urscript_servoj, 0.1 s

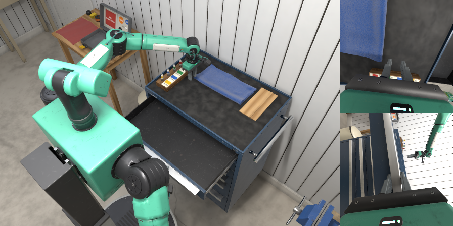R joints -36 36 -39 116 -141 -29 -126, 273 -100 916, 84 55 0, 0 0 100, 24. L joints 89 19 -104 62 -84 77 -48, 736 132 1048, -1 0 -100, -100 0 1, 26. Torso joints 796. Base. Camera -121 -605 2175, 41 46 -79, 68 -73 -7
servoj([-0.6299, 0.6258, -0.6823, 2.0271, -2.4625, -0.5034, -2.1933]) # right
rq_move(200) # right
servoj([1.5456, 0.3284, -1.8135, 1.0787, -1.4710, 1.3435, -0.8334]) # left
rq_move(194) # left
set_torso([0.796])
set_base([0.000, 0.000, 0.0000])

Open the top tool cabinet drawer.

servoj([-0.6758, 0.6397, -0.6971, 2.0332, -2.4818, -0.5471, -2.2065]) # right
rq_move(254) # right
set_base([0.000, 0.000, 0.0001])
